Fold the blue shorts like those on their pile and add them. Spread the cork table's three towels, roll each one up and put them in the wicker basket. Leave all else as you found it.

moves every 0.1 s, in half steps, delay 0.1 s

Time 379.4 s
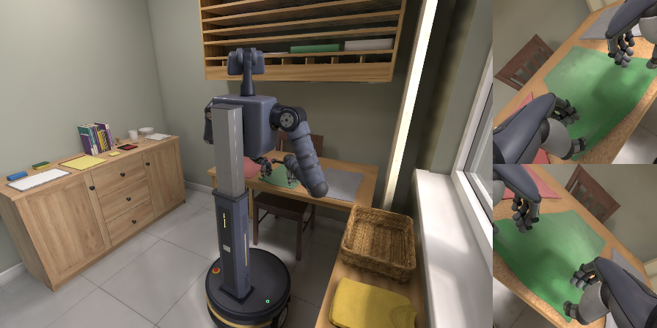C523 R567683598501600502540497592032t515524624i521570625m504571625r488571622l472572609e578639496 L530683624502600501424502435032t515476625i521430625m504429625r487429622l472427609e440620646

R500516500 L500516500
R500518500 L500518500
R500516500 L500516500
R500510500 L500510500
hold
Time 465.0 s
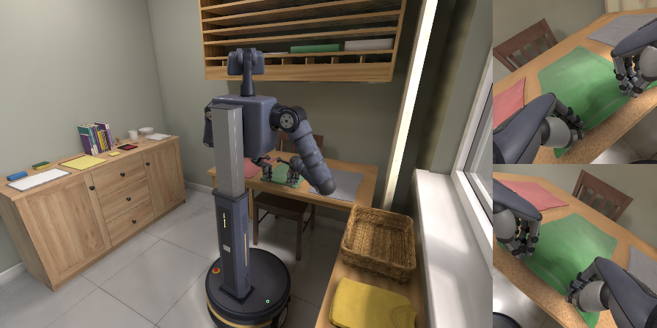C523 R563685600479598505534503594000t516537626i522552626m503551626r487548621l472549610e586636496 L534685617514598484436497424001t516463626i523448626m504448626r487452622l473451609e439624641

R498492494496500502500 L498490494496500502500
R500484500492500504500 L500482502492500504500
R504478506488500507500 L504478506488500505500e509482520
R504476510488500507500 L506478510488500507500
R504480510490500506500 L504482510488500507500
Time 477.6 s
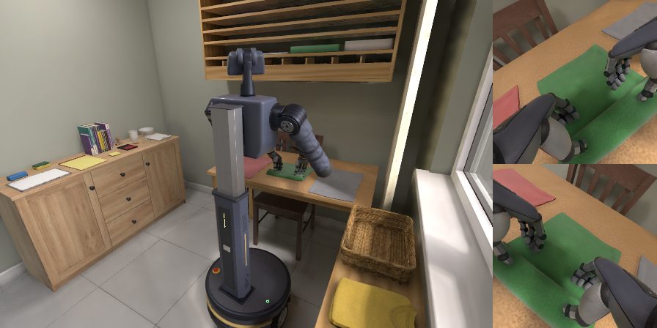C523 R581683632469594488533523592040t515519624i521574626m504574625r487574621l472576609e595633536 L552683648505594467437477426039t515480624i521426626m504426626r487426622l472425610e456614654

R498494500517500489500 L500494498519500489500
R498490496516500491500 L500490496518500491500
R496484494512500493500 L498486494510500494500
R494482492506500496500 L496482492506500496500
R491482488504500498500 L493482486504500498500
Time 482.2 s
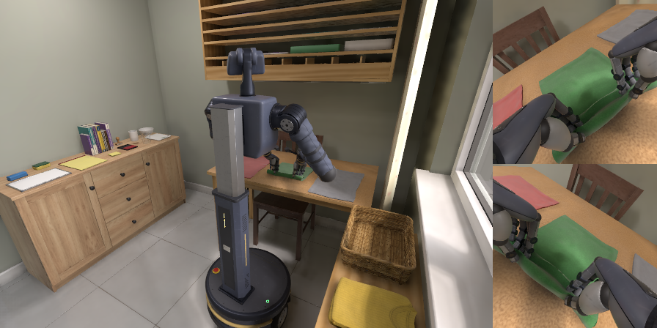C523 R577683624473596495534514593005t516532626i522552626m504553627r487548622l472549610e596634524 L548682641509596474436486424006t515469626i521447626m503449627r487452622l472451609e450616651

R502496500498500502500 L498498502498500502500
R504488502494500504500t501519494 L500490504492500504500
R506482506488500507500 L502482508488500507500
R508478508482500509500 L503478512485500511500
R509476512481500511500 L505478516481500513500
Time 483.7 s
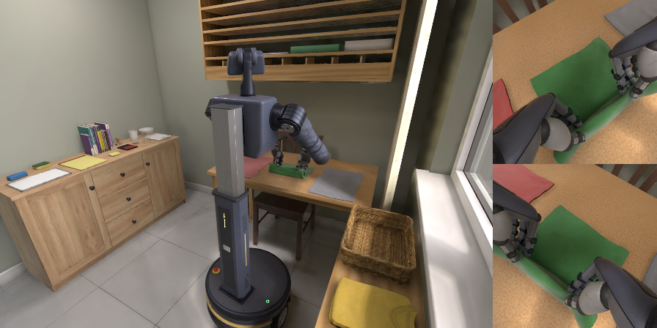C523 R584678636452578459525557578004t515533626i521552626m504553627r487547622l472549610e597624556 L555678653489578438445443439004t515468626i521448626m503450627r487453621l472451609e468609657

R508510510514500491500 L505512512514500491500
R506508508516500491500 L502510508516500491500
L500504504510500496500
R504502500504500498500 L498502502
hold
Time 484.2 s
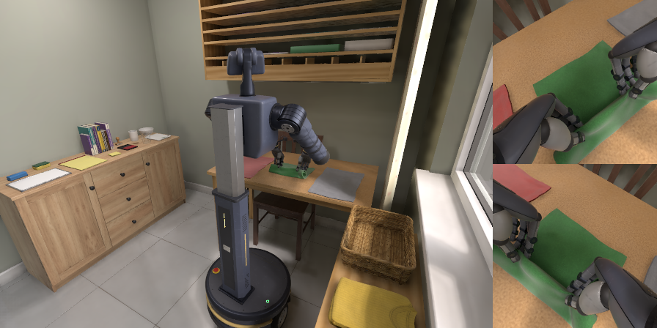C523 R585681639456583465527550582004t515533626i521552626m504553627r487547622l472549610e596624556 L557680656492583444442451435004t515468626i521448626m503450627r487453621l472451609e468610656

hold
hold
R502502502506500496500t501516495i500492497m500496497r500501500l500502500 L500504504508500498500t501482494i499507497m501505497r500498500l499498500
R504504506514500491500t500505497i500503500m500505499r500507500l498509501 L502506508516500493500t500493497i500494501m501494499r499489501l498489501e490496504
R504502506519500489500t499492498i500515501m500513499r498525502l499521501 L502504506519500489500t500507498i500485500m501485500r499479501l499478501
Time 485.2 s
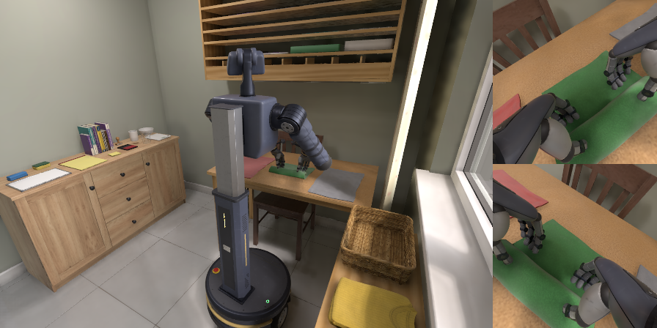C523 R587682642468594485532525591040t515519624i521575625m504572625r487573622l472573610e597629546 L558681658504593465437475426041t515481625i521426626m504425626r487428621l472425610e462611656

R498494500519500489500i500499500 L500494498517500489500
R496490498516500491500 L500488494516500491500
R496486494512500493500e507502478 L498484494512500493500
R496482490 L496482492506500496500
R491482486504500498500 L493482486504500498500
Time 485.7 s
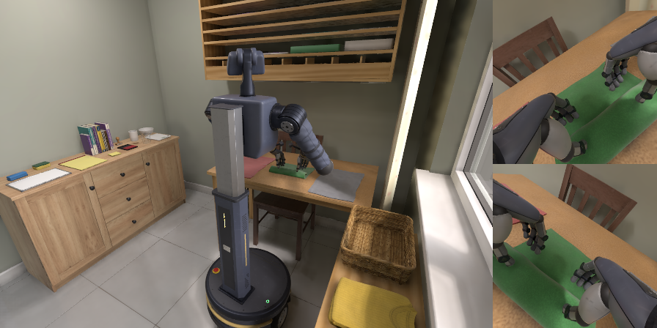C523 R586679642477597501534507594041t515519624i521574625m504575626r488575622l472577609e597631538 L558679658512597480436493424040t515481625i521426625m504425626r488425621l472423609e457613654

R489484485504500498500 L493484482504500498500
R493490488 L493490488
hold
hold
hold
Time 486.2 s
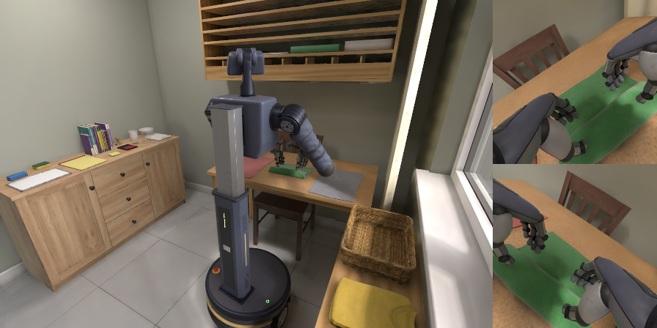C523 R585676639478598503534505594041t515519624i521574625m504575626r488575622l472577609e598632535 L557676655514598483436496423040t515481625i521426625m504425626r488425621l472423609e455613654

hold
hold
hold
hold
hold
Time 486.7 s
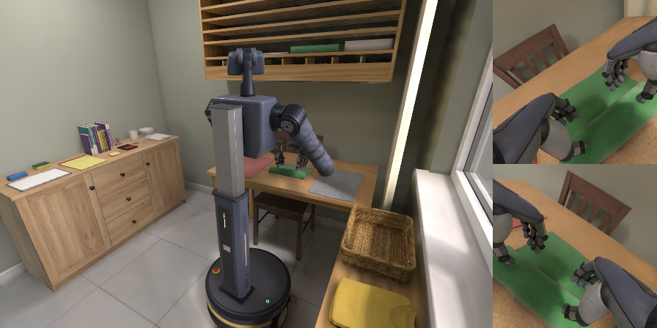C523 R585676639478597503534505594041t515519624i521574625m504575626r488575622l472577609e598632535 L557676656514597483436495423040t515481625i521426625m504425626r488425621l472423609e455613654

R487498477514500493500t500498500i500502500m500501500r500501500l500502500 L487498477512500493500t500502500i500498500m500499500r500498500l500498500
R474494455525500487500 L474496455525500487500e463522480
R472498451529500483500i500501500r500501500l500501500 L471498449529500483500r500499500
R478506463529500483500 L480506461529500483500
R485524475527500485500 L487524475527500485500
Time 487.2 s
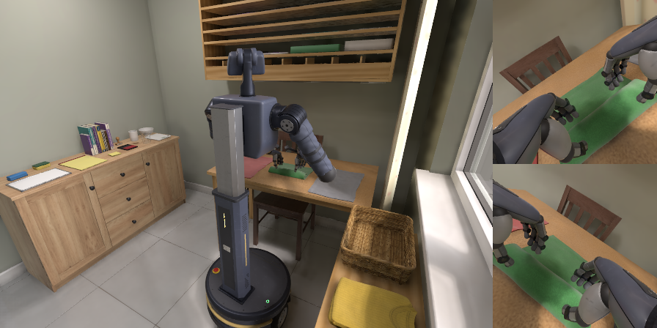C523 R581675633486597517534488593043t515517624i521576625m504576626r488576622l472579609e595635522 L553675649522597497436512424043t515482625i521424625m504424626r487423621l472421609e449617650

R491536484525500487500 L493536484525500485500
R496536492519500489500 L496536490519500487500
R496530494514500491500 L496530494514500491500
R498520498510500494500 L498520498508500496500
R500516500 L500514502504500498500
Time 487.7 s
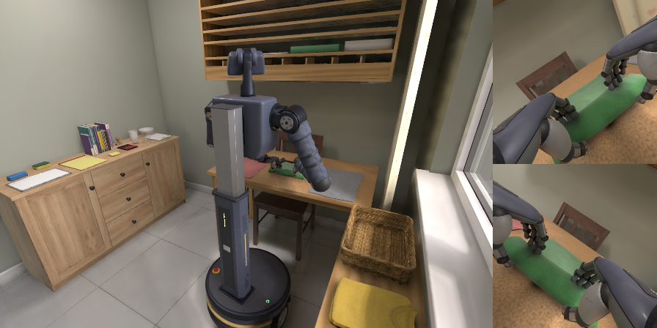C523 R579683630497593537531465589044t515517624i521576625m504576626r488576622l472579609e585640511 L552683646534593516439535429044t515483625i521424625m504424626r488423621l472421609e444626641

L502506502
hold
L500500500
hold
Rt500505500i500496500m500495499r500496500l500495500 L500500500502500500500t500495500i500505500m500505500r500504500l500504500
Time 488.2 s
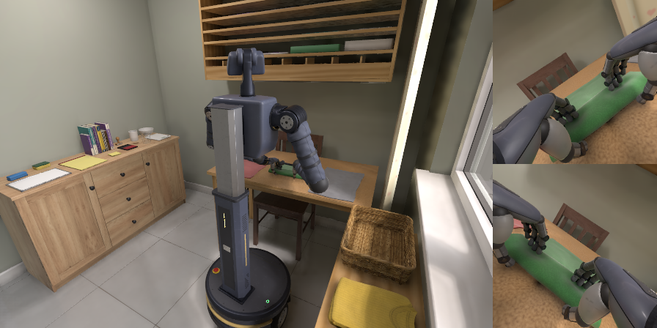C523 R579685630499592539530463588044t515517624i521576625m504576626r488576622l472579609e583641510 L552685646535592518439537430044t515483625i521424625m504424626r488423621l472421609e445627640

R502502504508500496500t500506500i500495500m500494500r500495500 L500500504508500496500t500494500m500506500r500505500
R506502506514500493500i500495500r500495500l500495500 L502502506514500493500t500494500i500505500m500506500l501505500e500504494
R504502504516500491500t500505500i500495500m500495500r500495500l500495500 L502502506514500491500t500495500i500506500m500506500r500504500l501505500
R504500504512500493500t500504500i500495500m500494500r500495500l500495500 L502500506512500493500t500495500m500506500r500504500l500505500
R504498506496502502500t500504500i500495500m500494500r500495500l500495500 L502498506496500502500t500495500i500506500m500506500r500504500l500504500
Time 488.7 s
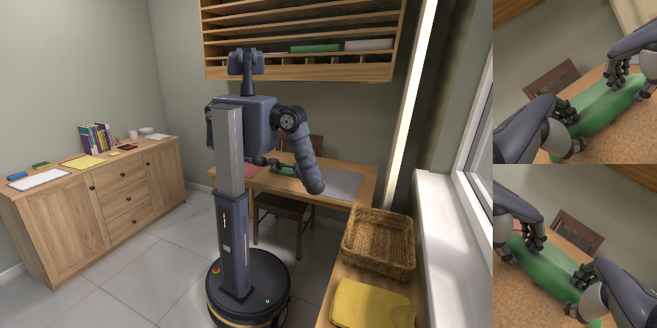C523 R580685631503588547528454584030t515524625i521569625m504569625r488569622l472571609e578642508 L552685647539588526441546433028t515475625i521432626m504433626r488430621l473428609e445628639

R506492508481502511500t500505500i500495500m500495500r500495500l500495500e559480527 L502494508481500511500t500495500i500506500m500506500r500504500l500505500
R508492510473500515500t500505500i500495500m500494500r500495500l500495500e576472538 L505490512473500515500t500495500i500506500m500506500r500504500l500505500
R508494508471500517500t500505500i500495500m500494500r500495500l501495500 L505492512471500517500t500495500i500506500m500506500r500504500l500505500
R506492508471500517500t500505500i500495500m500494500r500495500l501495500 L504492510473500517500t500494500i500506500m500506500r500504500l500506500
R506492508471500515500t500505500i500495500m500494500r500495500l500495500 L502492508473500515500t499494499i500506499m500507499r500504500l500506500
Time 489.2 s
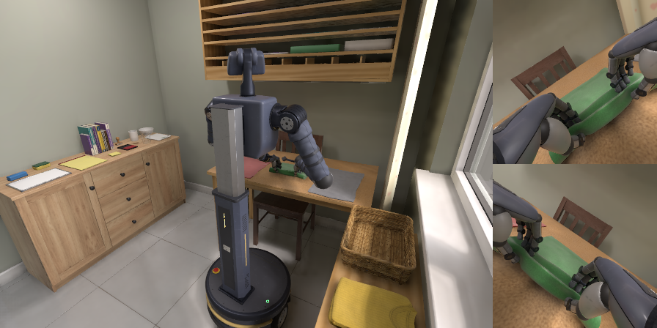C523 R581683632493595530533474591015t516530625i521561625m504560626r488561622l472563609e589638515 L553683649529595508437525426014t516469625i521440626m504441626r488436621l472436609e446624644

R506494508471498515500t499505500i500495500m500494500r500495500l500495500 L503494510471500515500t499493499i500507499m500507499r500504500l500506500
R506496508471498517500t499506500i500494500m500494500r500495500l500495500 L503496510471500517500t500493499i500506500m500507499r500504500l500506500
R506498506473500515500t499506499i500494499m500494499r500495500l500495500 L504496508473500517500t500495499i500506500m500507499r500504500l500506500e526468531
R504498504475500515500t500508499i500493499m500493499r500495500l500495500 L502498506475500515500t500497499i500508499m500508499r500504500l500506500
R502498502482500509500t500504499i500493499m500493499r500494500l500495500 L500498504483500511500t500494498i500505498m500504498r500507500l500507500
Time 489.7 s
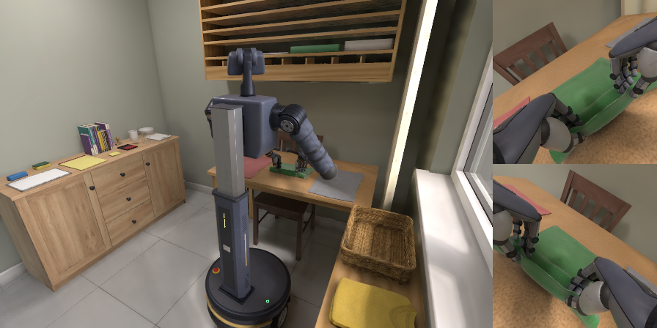C523 R582682633478598504534504594005t515534626i521555626m504553626r488554622l472555609e598633528 L554682650514598483436496423006t515468626i521446627m504447627r488442621l472445610e452616652

Rr500494500l500495500 Lt500488497i499506498m501504497r500510500
Ri499493498m500498498l500496500 Lt501482496i499506498m501504497
Rt500513497i499496499m501496498 L498500498t501480494i499507497m501505497
Rt500517496i499494498m501495498
Rt501520494i499492497m501494497
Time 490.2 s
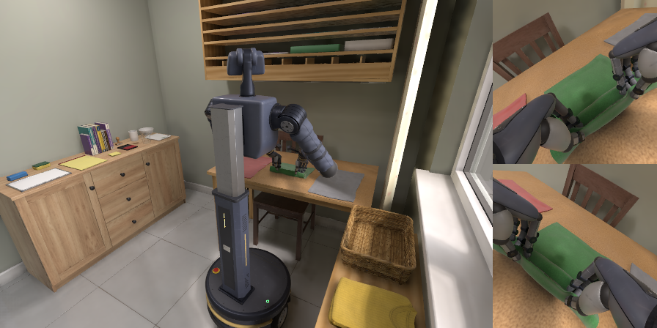C523 R582682633476597499534510594003t516533626i521553626m504550627r488547622l472549609e599631531 L553682650511597478436490424004t516467626i521448626m504448626r487452622l472451610e454614654

R500500500 Lt501482495m500506498
Rt501519494m500493497
R500496500498500502500 L498498500498500500500
R504488502492500506500 L500488502492500504500i499508497m500506497
R508480506484500509500 L504480506486500509500
R510476509481500511500 L509478512481500511500t501481494
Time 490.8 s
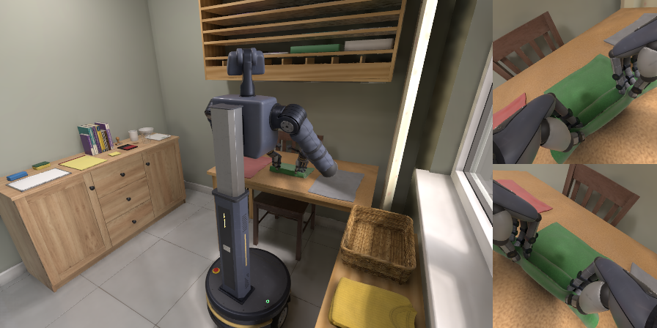C523 R582681633474596497534513593002t516535626i522553626m503550627r488547622l472549609e600631532 L553681650510596475436487424004t515467626i521449626m504449627r487452622l472451610e454613654

R511476513477500513500 L509478516477500513500
R515480517475500513500 L511478519477500515500
R517482523477500513500 L515480525477500515500
R519486527479500513500 L517486529477500513500
R521490529479500511500 L520492531479500511500i500508497
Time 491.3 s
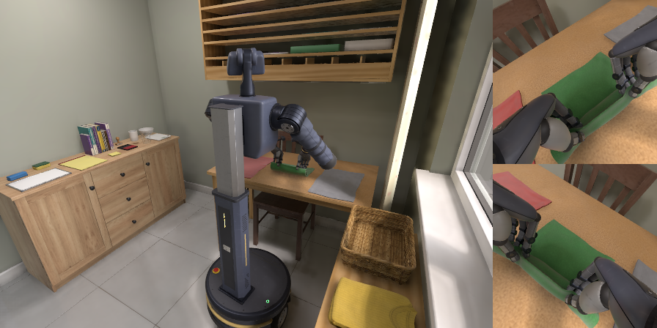C523 R585675637463590477531535588001t516535626i522553626m503550627r488547622l472549609e602625546 L556675653499590456439465429003t515467626i520449626m504449626r487452622l472451610e462608658

R524498531479500511500 L520500533481500511500
R522506533481500511500i499491497 L520506533483500511500
R522512531484500509500 L520512531485500511500
R519516527488500505500 L517516529488500507500
R515516523496500500500 L515516525496500502500
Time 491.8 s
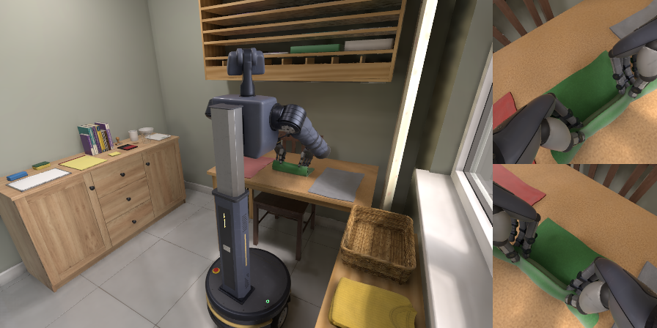C523 R590675644453580462526554580001t516535626i522552626m503549627r488547622l472549609e598617563 L561675661490580441444446437003t516467626i521450625m504449626r487452622l472451610e475606657

R511516519504500496500 L509516520504500498500
R509514514512500493500 L507514516512500493500
R506510508514500491500 L504512510514500493500e492498502
R504506502
L500500502504500498500i499508497
